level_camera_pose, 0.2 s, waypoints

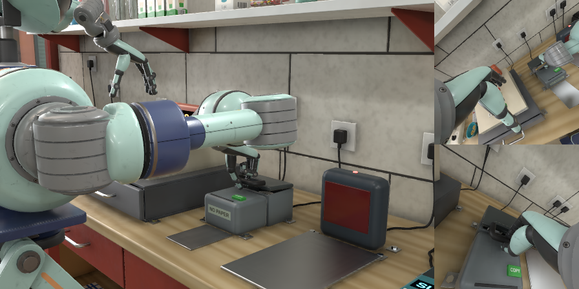R 67 341 1172, 7 100 6, 89 -9 44, 0, tips 16 40 123, 17 54 124, 6 45 64, -10 43 56. L -213 102 1199, 0 100 0, -75 0 -66, 96, tips 15 12 123, 21 -106 124, 4 -106 125, -13 -107 122. Camera 448, 0 20 98, 100 0 0
R517585543507600506589491544000t500500500i500500500m500500500r500500500 L447526550500600500425500434096t500500500i500500500m500500500r500500500

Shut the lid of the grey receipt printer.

R516587543506600505589492544000i500498499 L447525550500600500425500434096
